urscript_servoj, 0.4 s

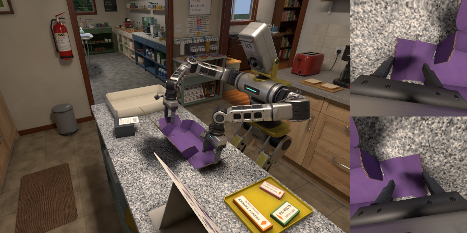R joints 110 38 -115 83 -76 72 40, 542 -211 910, 13 5 -99, 1 -100 -5, 76. L joints 111 38 -115 84 -76 72 43, 539 206 912, 14 -5 -99, 0 -100 5, 76. Torso joints 332. Base. Camera 1037 826 1529, -41 -78 -47, -89 46 -1
servoj([1.9173, 0.6598, -2.0079, 1.4455, -1.3189, 1.2617, 0.7067]) # right
rq_move(79) # right
servoj([1.9289, 0.6554, -2.0149, 1.4684, -1.3201, 1.2550, 0.7418]) # left
rq_move(79) # left
set_torso([0.332])
set_base([0.000, 0.000, 0.0000])

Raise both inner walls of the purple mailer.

servoj([1.8905, 0.7908, -2.0144, 1.5008, -1.2762, 1.1707, 0.6234]) # right
rq_move(80) # right
servoj([1.8821, 0.7943, -1.9953, 1.5196, -1.2917, 1.1792, 0.6572]) # left
rq_move(80) # left
